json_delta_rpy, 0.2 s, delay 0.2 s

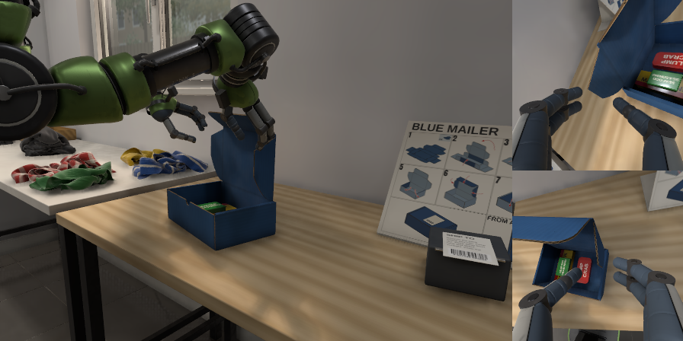R 514 -107 240, 48 24 -84, 24 -96 -14, 44, tips 0 -31 146, 12 30 147, -12 30 147. L 555 228 220, 68 -42 -60, -73 -41 -54, 44, tips 0 31 145, 12 -30 146, -12 -30 146. Base. Camera 77 -726 330, 58 79 -21, 81 -59 1

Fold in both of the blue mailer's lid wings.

{"right": {"position": {"x": 9.9, "y": 5.0, "z": -18.1}, "rotation": {"roll": -0.1, "pitch": 0.8, "yaw": 0.0}}, "left": {"position": {"x": 12.1, "y": -8.3, "z": -11.7}, "rotation": {"roll": 1.2, "pitch": 1.8, "yaw": 0.1}}}
